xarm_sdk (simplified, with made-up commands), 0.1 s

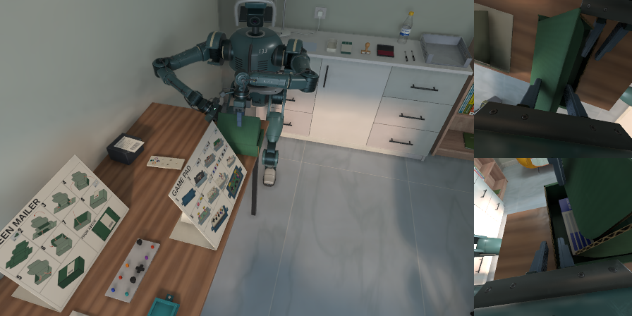R 444 -35 60, -3 77 -64, 100 3 0, 20. L 503 42 139, 18 1 -98, -98 -3 -18, 45. Base. Camera 1690 354 1048, -71 -20 -68, -26 97 -1
right.set_servo_cartesian([444.0, -34.9, 60.0, -179.7, -50.4, 91.7])
right.set_gripper_position(158)
left.set_servo_cartesian([503.0, 42.0, 138.8, -169.8, 0.4, -88.1])
left.set_gripper_position(350)
base.move(0.0, 0.0, 0.0)

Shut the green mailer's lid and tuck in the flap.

right.set_servo_cartesian([443.6, -37.4, 67.2, -180.0, -49.2, 91.7])
left.set_servo_cartesian([502.5, 41.9, 136.0, -169.2, 0.3, -88.1])
left.set_gripper_position(345)
base.move(0.1, -0.2, 0.0)
